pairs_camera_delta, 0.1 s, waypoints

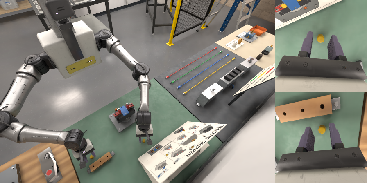R -275 371 741, 22 78 59, -81 48 -34, 38. L 41 294 798, 3 86 51, -100 5 -3, 38. Base. Camera 868, 0 -59 -81

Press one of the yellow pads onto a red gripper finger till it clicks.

R: position x=-1 y=-1 z=+0 | L: position x=-1 y=+16 z=+22 rotation rx=+0.3 ry=+0.1 rz=+0.2 | base forward=+0 left=+0 turn_left=+0.0
